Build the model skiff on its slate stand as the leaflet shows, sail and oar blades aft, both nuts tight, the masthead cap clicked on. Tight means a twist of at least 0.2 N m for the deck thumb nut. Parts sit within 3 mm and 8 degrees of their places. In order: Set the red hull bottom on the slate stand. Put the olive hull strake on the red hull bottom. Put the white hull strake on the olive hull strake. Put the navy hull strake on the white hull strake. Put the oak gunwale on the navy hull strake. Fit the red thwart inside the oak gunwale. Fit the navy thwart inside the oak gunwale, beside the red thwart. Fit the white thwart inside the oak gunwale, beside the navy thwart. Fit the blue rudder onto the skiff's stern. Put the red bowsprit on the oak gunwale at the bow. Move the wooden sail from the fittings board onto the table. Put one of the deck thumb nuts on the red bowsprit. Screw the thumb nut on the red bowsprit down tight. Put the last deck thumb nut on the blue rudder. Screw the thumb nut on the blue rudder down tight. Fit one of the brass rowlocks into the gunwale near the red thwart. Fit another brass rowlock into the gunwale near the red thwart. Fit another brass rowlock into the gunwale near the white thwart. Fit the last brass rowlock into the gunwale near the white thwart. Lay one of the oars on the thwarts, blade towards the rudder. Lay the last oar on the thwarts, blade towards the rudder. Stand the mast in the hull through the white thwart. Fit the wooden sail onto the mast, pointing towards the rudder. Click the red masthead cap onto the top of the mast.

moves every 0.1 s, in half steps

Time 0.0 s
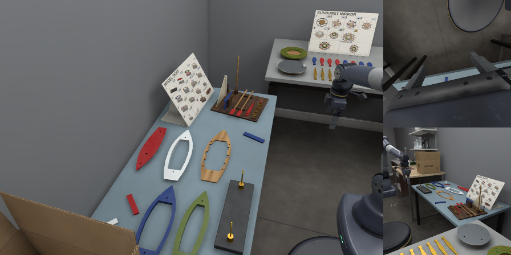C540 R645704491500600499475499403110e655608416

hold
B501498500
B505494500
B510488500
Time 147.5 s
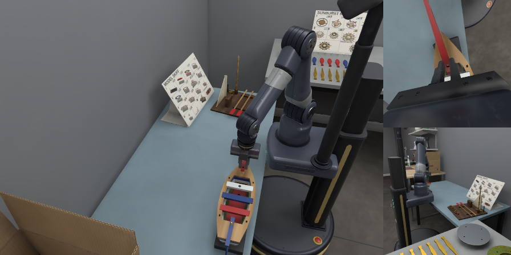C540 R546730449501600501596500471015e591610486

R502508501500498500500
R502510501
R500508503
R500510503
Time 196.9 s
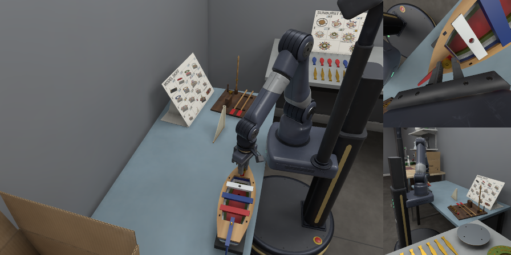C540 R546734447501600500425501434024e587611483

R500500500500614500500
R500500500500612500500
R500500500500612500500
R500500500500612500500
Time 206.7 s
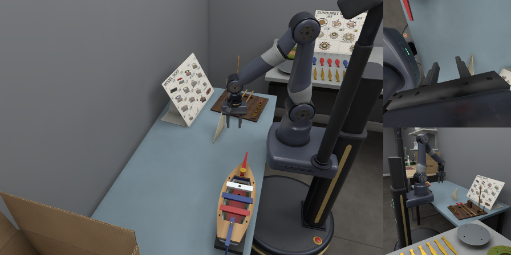C540 R542723511504600495401505509043e600605508

R493494628498468499500
R492494625498468499500
R494494627498470499500
R493494628500470500500
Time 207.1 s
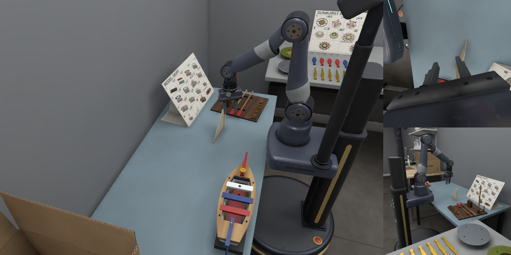C540 R541722538506600493401505486043e595607515

R493494631498468499500
R494494629498468499500
R495494628498468499500
R497494629497468500500
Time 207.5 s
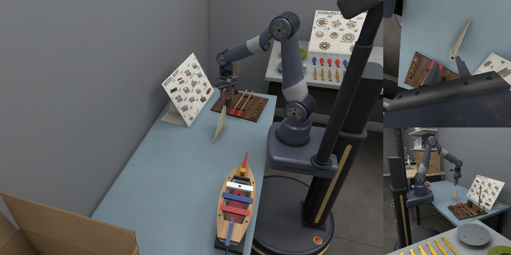C540 R539720566508599492407505463043e588611528

R497496626497470500500
R500494626497470500500
R501494628498468499500
R505494629498468499500
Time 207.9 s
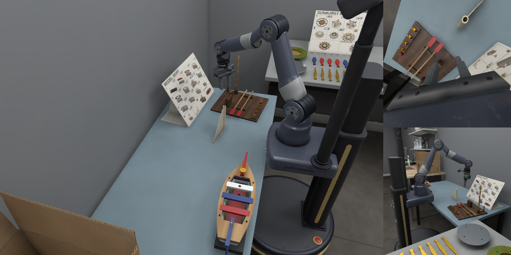C540 R539719593510599491419503442043e582619543

R507496627497468500500
R512494624496470499500
R519494625496470499500
R530496621498470499500
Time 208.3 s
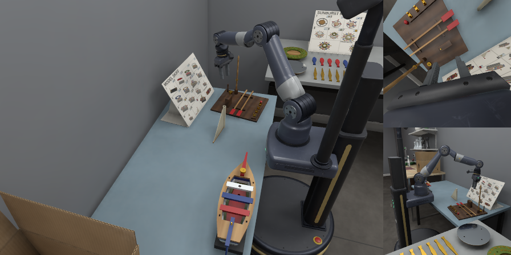C540 R542718621512599489434500425043e579631560

R542502613498472499500
R547526596498476499500
R545556576501480498500
R535580554501486498500
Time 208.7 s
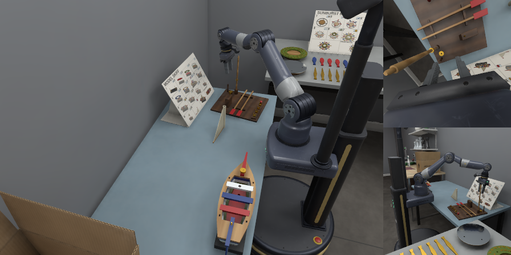C540 R551724643515598490449499414043e580646575

R525592535501492498500
R513594519500494500500
R509594511
R506584505
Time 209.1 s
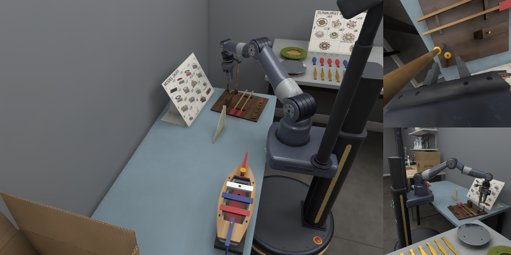C540 R555744648516598490454499411043e579658582

R502572501503500500500
R501550498
R500528497
R501510498
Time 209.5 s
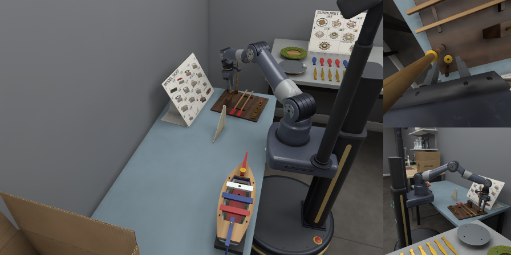C540 R555756649516598491454500411043e578663584

hold
R501498498
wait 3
R501498496
hold
